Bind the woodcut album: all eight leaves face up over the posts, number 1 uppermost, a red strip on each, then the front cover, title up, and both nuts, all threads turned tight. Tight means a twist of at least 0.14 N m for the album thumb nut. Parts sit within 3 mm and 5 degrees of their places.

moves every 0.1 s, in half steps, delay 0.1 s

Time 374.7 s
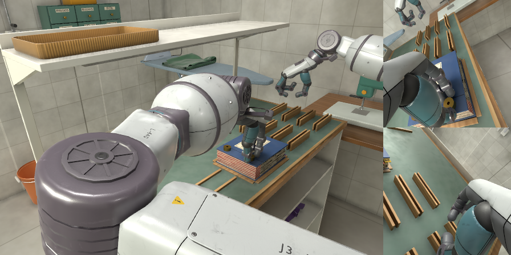C525 R608600527500600500404500527013t524534633i526582635m509554593e703568438 L544609430500600499449499414021t521464653i534422655m509424653e475547309

L500500497501432502500t500502500m500496501e506480500
L500500497501426502500t499500500e497536518
L499502498500418500500t500499500e498566537
L498500501500412500500e512554556
L501500502500406503500
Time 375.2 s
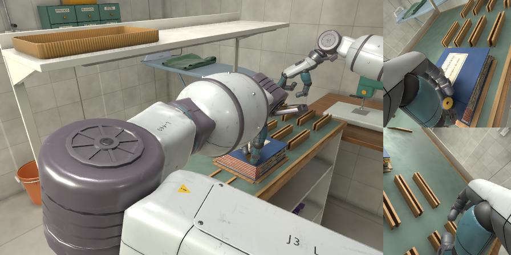C525 R608600527500600500404500527013t524534633i526582635m509554593e703568438 L544609429501600500520499402028t521467653i534418655m509418654e476549314

L503500500498400504500e548478583
Re502496499 L503498500498396504500e562454589
L502500499498396504500e569458591
L501498502498396504500e583438589
L502504499497394503500e597420583
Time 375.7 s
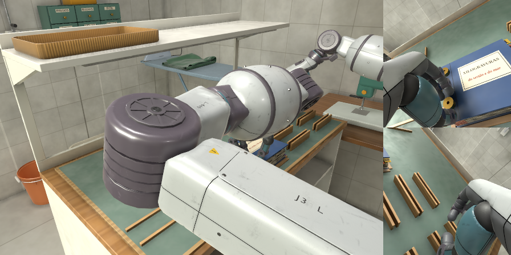C525 R608600527500600500404500527013t524534633i526582635m509554593e703568438 L545609429501600500590499456028t522466653i534418655m509418654e491540335

L501500502497394503500e603410572
L502500499495394504500e601424563
L500500497495394504500e588454558
L500500500497410503500
L498500501497448503500
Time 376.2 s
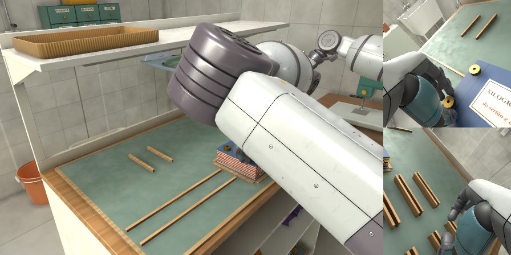C525 R609600527500600500404500527013t524534633i526582635m509554593e703568438 L545609429500600500592500540028t522466653i534418655m509418654e510526348

hold
hold
hold
hold
L498502501500506500500i500502500
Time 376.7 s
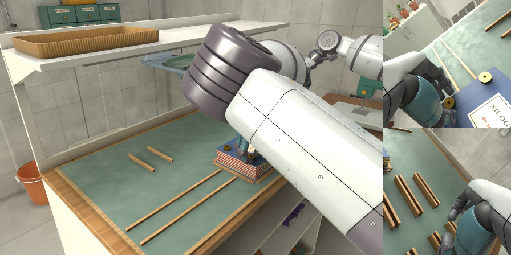C525 R608600527500600500404500527013t524534633i526582635m509554593e703568438 L544609429499600499580502560028t522466653i534418655m509418654e514527352

L498502501500514500500t500496500i500505500m500504500
L500500500500524500500t500493500i500506500m500507500e495488488
L500500500500536500500t500490500i500506500
L500500500500564500500t499496500i500506500m500505500e474482467
L500502500500590500500t499500500i500501500m500499500e459478451
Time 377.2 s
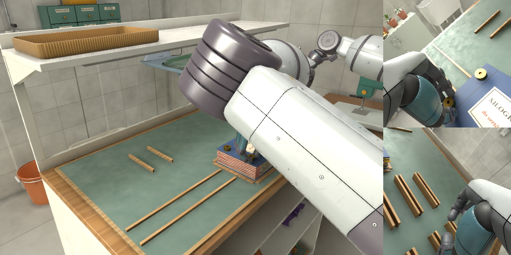C525 R608600527500600500404500527013t524534633i526582635m509554593e703568438 L544609429499600499591501540017t522461654i534424655m509424654e511524348

L500502497500602500500t500495498i499504498m500503499
L500502497502604499500t501488496i498506497m500505497e437492428
L500502500502606499500t501484495i498509497m500507497e415530421
L499500498502606499500
L497500500502604499500m499507498
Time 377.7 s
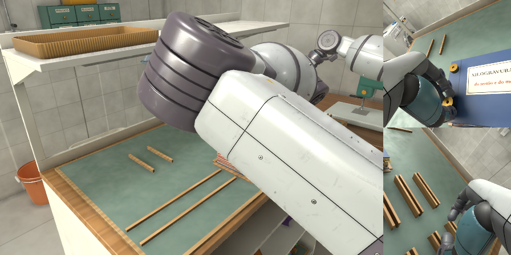C525 R608600527500600500404500527013t524534633i526582635m509554593e703568438 L544609429499600499591501459015t522460653i534424654m509424654e498524334

L498500501502602499500e428536412
L498500501502598499500
L498500501500592497500e448538428
L498500501500584497500
L498502501500576497500
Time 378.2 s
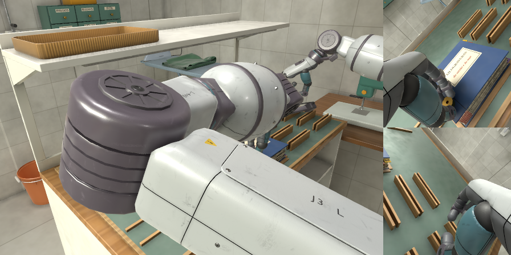C525 R608600527500600500404500527013t524534633i526582635m509554593e703568438 L544609429498600499524499403014t522460653i534425654m508425654e481534314

L498502501500570497500e475538471
L498502501500568497500
L498502504500568497500
L498502504500568497500
L498502504499568498500e496554520
